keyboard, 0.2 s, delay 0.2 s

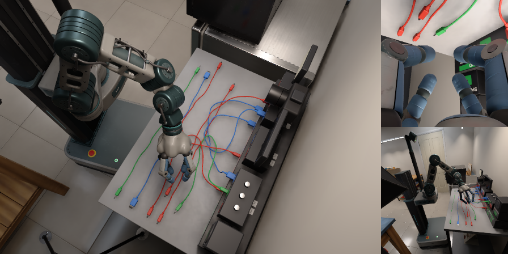R -27 898 203, 9 77 -63, 78 -45 -45, 41, tips 0 -30 157, 30 0 157, 0 30 158, -30 0 157. Base. Camera 1035, 2 93 38, 100 -2 0

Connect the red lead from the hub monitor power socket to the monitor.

> a20 f7 s19 i2 e8 x1
